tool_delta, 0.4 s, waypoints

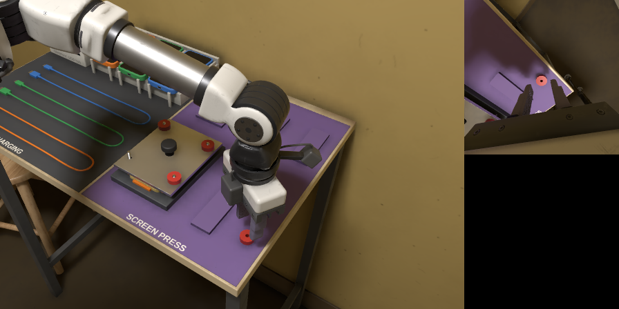R 43 566 436, 0 100 1, 43 1 -90, 37. Base. Camera 1471, 2 69 72, 100 -3 0

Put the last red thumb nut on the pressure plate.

R498500530499499493500 B500500500
